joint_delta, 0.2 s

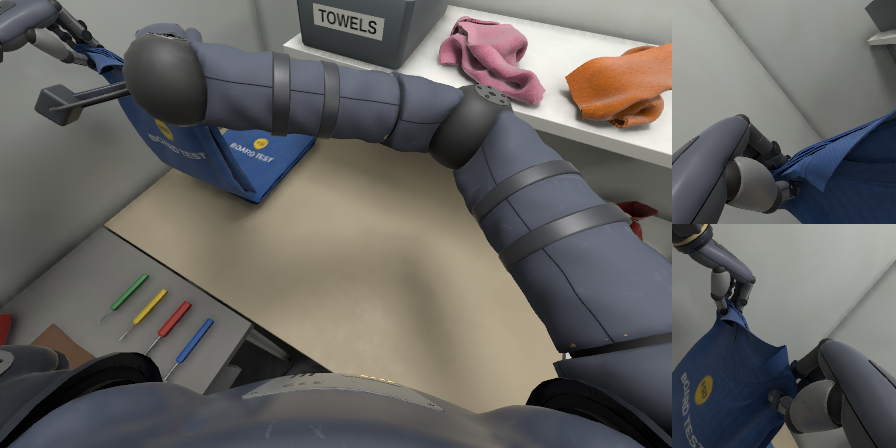R joints 89 -12 -77 90 22 -79 71, 512 271 368, 49 27 -83, 72 41 56, 0, tips 22 47 121, 21 63 128, 3 46 126, -13 47 122, -27 49 109. L joints 40 76 -18 92 93 -43 -13, 613 463 367, 54 -16 -83, -79 23 -56, 3, tips 15 -33 126, 21 -52 126, 1 -50 127, -13 -48 122, -28 -49 109. Torso joints 702. Base. Head 3 57. Camera 124 5 600, 54 3 -84, 5 -100 0

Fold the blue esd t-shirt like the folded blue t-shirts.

R501503501508499495502500t498523487i498469487m503490494r500500500l500500500 L499503500507496503508497t505458480i497522490m504513493r500501500l500500500 B516500510
